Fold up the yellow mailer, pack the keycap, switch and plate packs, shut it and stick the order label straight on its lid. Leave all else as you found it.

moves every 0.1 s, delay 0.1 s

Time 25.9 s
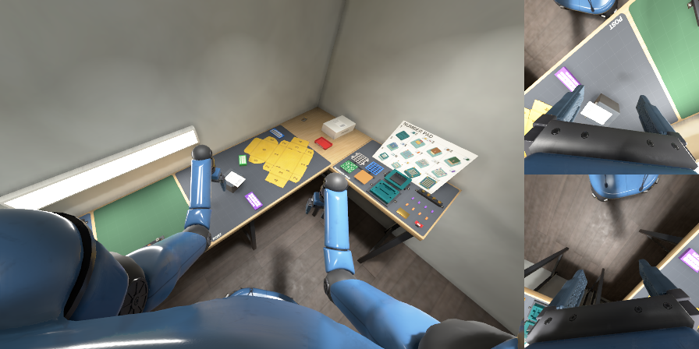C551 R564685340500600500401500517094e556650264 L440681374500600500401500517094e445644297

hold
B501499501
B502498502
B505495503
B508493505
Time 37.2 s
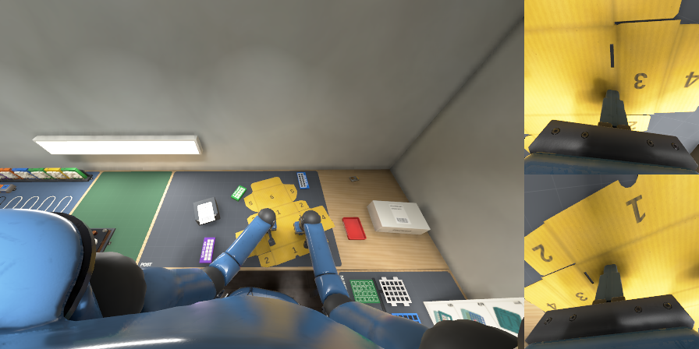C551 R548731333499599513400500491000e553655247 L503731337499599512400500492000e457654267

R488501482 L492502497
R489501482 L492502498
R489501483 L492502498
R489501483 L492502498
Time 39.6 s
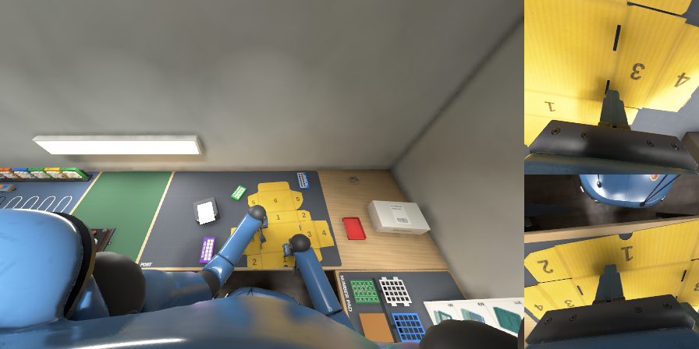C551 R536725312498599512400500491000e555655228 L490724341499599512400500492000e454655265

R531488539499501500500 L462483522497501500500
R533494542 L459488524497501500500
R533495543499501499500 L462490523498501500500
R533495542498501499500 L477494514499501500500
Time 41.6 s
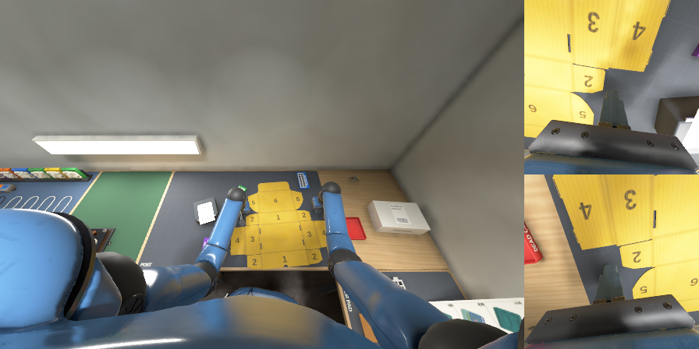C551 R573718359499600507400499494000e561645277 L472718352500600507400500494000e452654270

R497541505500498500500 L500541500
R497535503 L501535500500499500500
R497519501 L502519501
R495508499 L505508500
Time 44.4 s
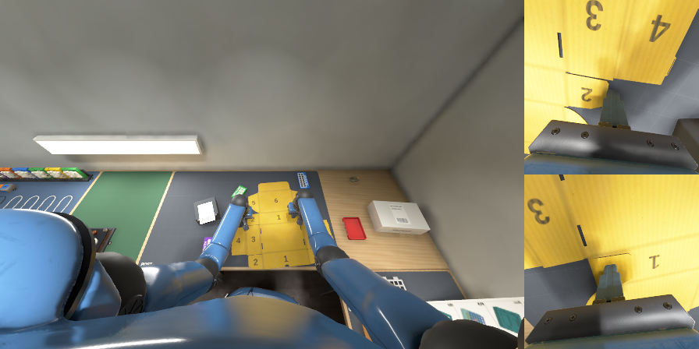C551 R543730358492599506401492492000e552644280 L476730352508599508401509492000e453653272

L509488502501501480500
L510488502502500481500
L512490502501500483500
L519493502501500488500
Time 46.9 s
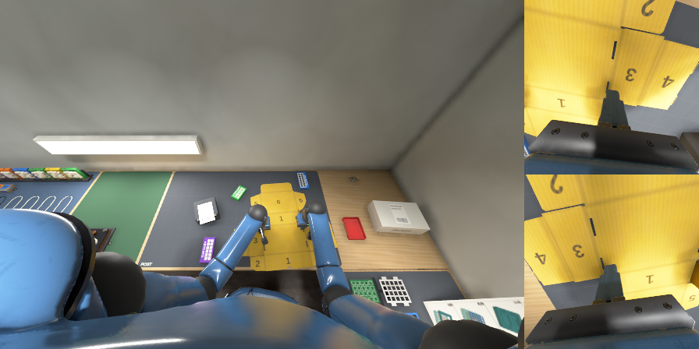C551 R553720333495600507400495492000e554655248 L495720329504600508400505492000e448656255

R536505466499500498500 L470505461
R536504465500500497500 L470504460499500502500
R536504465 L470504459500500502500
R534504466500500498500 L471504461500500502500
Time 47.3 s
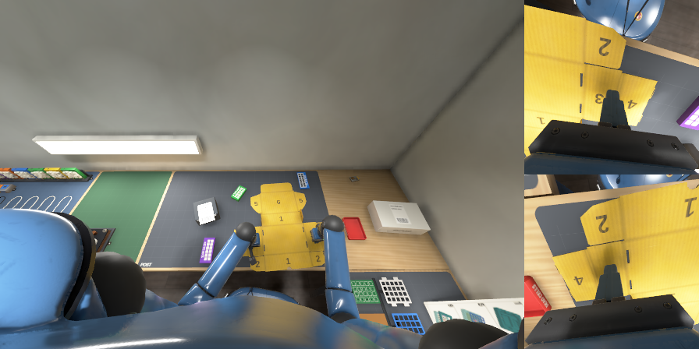C551 R569722317498600507400498491000e553656233 L482722310501600507400502492000e437654236

R522503478 L482503476
L494501493
hold
hold
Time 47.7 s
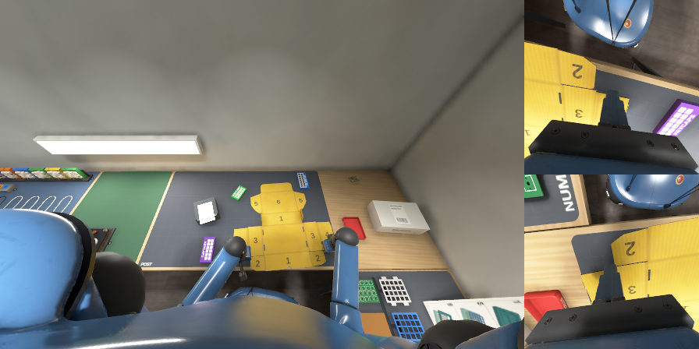C551 R577723310499600507400499491000e552656231 L475722302500600507400501492000e434652231

R500500501
hold
R500499498 L500500498
R501498499
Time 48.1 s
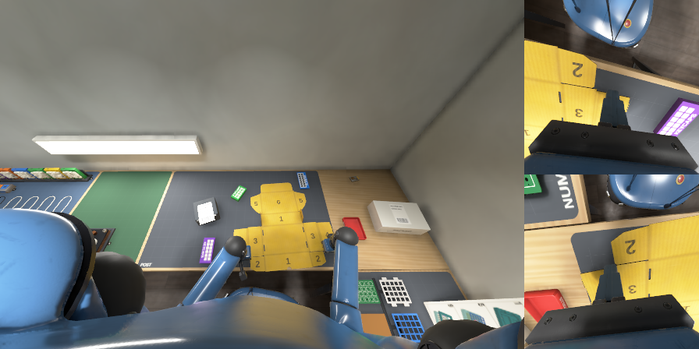C551 R577723310499600507400500491000e552655230 L475723302500600507400500492000e434652230

R501499500
hold
hold
hold
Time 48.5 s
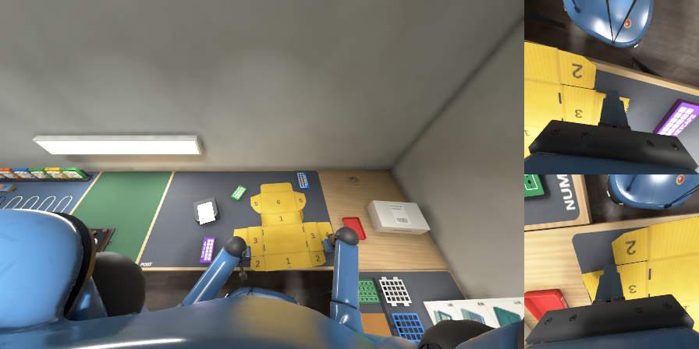C551 R577722309499600507400500491000e552656230 L475723301500600507400500492000e433652230

R507512491 L508512492
R513523485500501500500 L515523486500501500500
R508522489 L512521490
R501515496 L506514497500500500500
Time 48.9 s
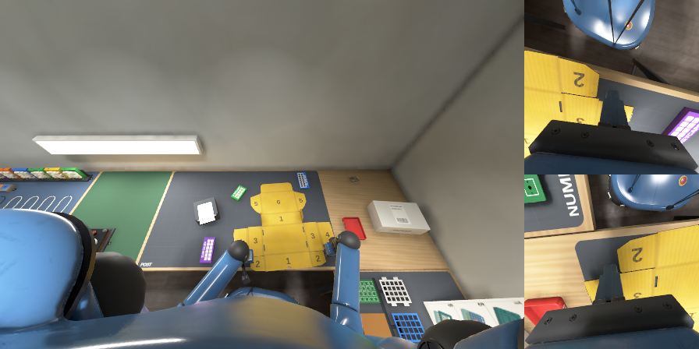C551 R580729306499600507400499492000e551655229 L479729298500600507400500493000e432652233

R495507499 L505507500
R492501500 L507502501
R490500499
R490499499500500501500
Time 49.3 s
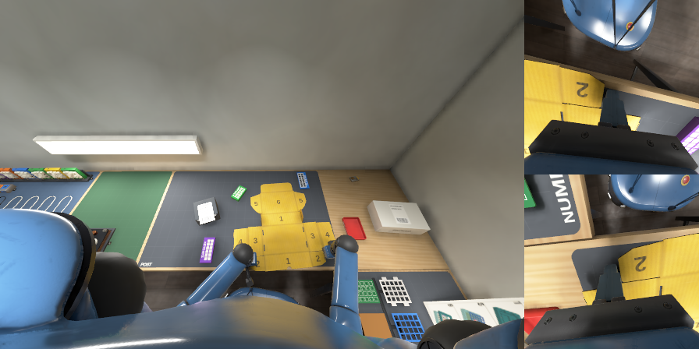C551 R578732305499600507400500492000e551655228 L482731298499600507400500493000e432653235

R494496500499500507500 L502502500
R496493499498500514500
R495490499498500517500
R494489499498500518500
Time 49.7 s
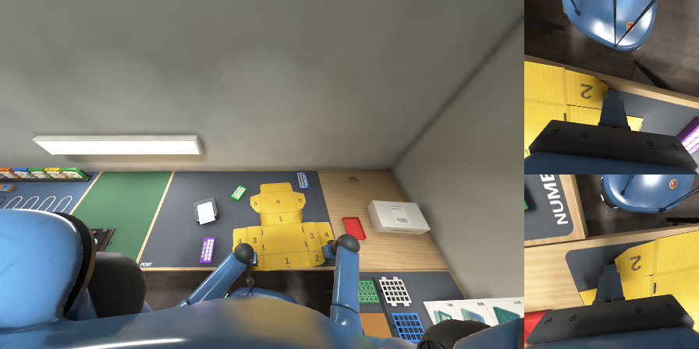C551 R576729305487599506401487493000e552656231 L481731298499600507400499493000e432653235

R493489499499500518500
R490490499499500517500
R483493498499500511500
R475497497499500505500
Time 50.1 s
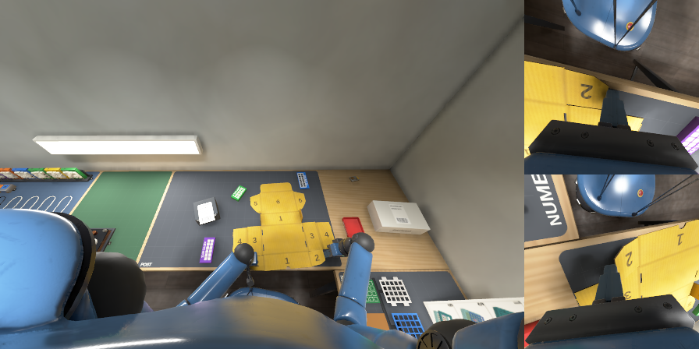C551 R574724305463593505407464493000e554656235 L481731298499600507400499493000e432653235

R471497497499500500500
R471496498500500495500
R471499497501500492500
R470506497501500491500
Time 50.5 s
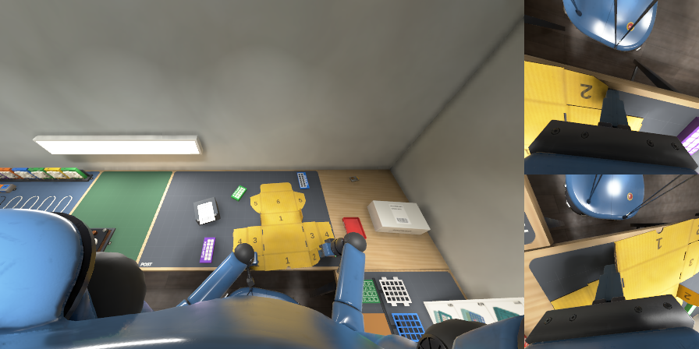C551 R562722304467594504406468493000e551655228 L482732298499600507400500493000e433653235

R470517497501499490500
R477520499502499490500
R487517499502500490500
R496510500502500490500 L502501500
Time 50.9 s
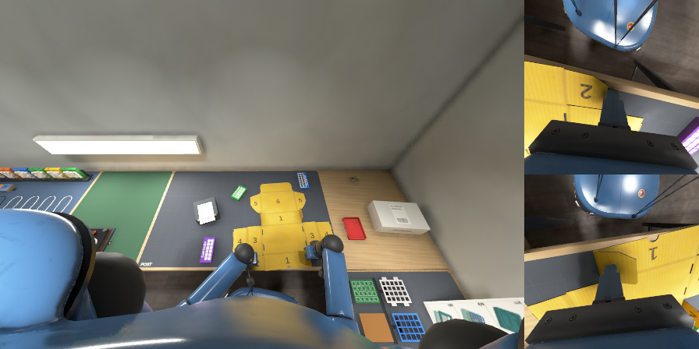C551 R551729303483598505402484492000e553655222 L482731298499600507400500493000e433653235

R500505501501500494500 L506501501
L510500501500500498500
L510497501500500492500
L510493502501500485500
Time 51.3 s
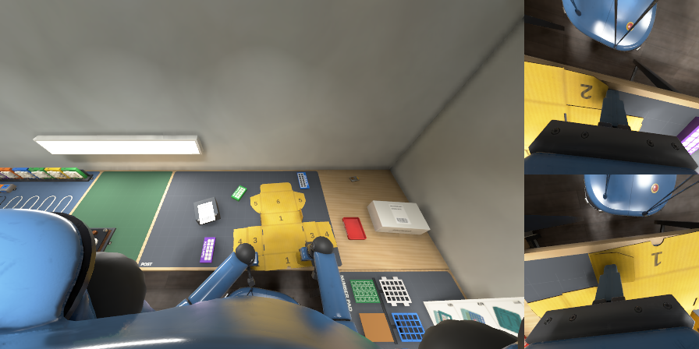C551 R551730303492599506401493492000e554655222 L483731298500600506400501493000e433653235

L510488503502500482500
L510486503502500481500
L510487503502500480500
L512489503502500482500
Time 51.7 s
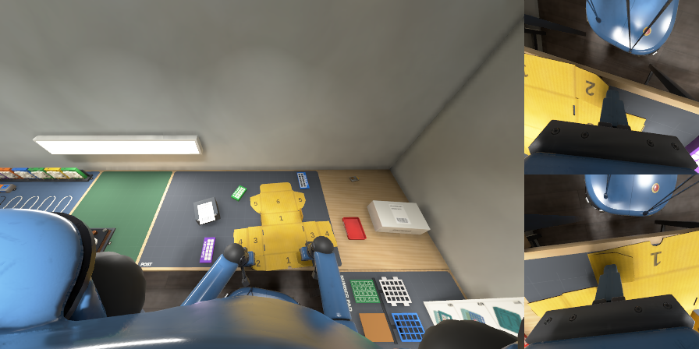C551 R551730304492599507401493492000e554655222 L484727298524597508403525493000e433650225

R498504499 L520492504502500488500
L528496504501500494500
L534499504500500499500
L537500505500500504500
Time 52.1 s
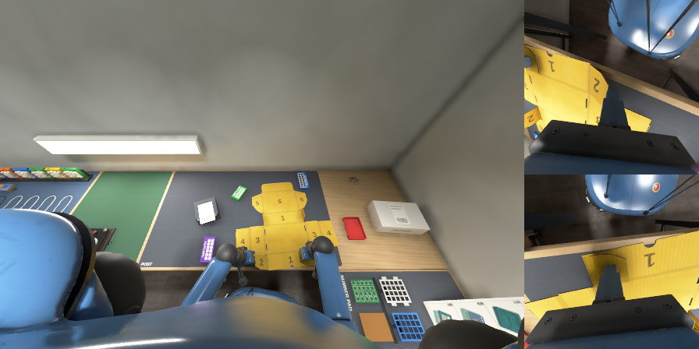C551 R552729304492599507401493492000e554655222 L491723299536593510407537493000e432650227

L540503506500500507500
L535506504499500510500
L527514503498500511500
L523526503499501510500
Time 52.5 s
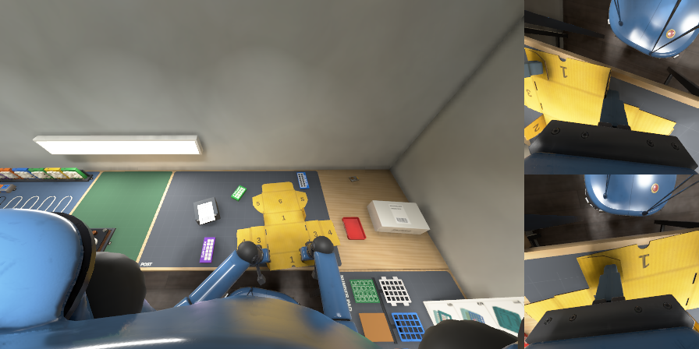C551 R551729304492599507401492492000e554655222 L505723300524597509403525493000e436654243

L514520503500500510500
L504511501499500510500
L500505500499500506500
hold
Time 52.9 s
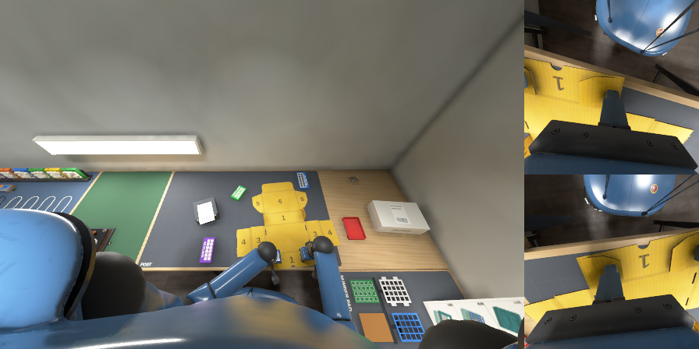C551 R550729303491599506401492492000e553655222 L510730300509599508401509493000e442655249

hold
R498493499502501501500 L500481502498500501500
R497480499505501501500 L500459504496500501500
R499476501510500500500 L499452512495500501500
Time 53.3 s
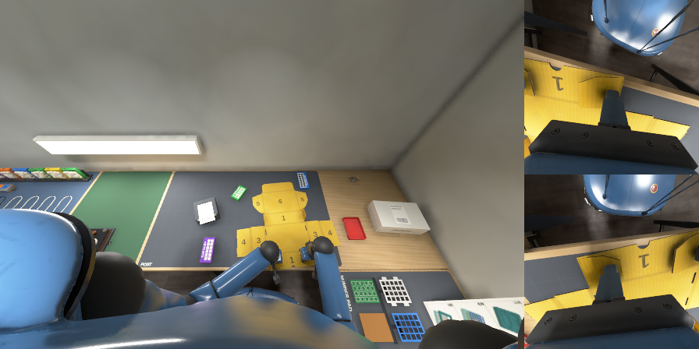C551 R550726302491599508401492492000e553654218 L511724300507600506401508493000e443655249

R499480500515500500500 L495458519495501501540
R499482499517501500500 L490471532496501501540
R500483500517501500540 L486485543496500502540
R502484501518501500540 L484492548495500502540
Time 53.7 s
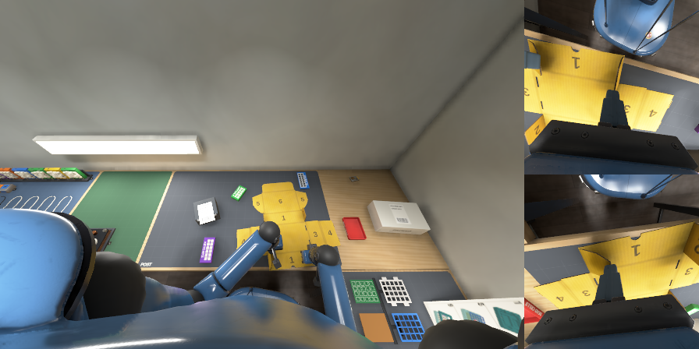C551 R549717303491595530401494491000e553650205 L508709312506600499400506493003e450656256

R504484501518501500540 L485495550496500502531
R507485501517501500540 L487498550496500502500
R511488500517501500532 L488500550496500501500
R513490500518500500500 L490501550496500501500
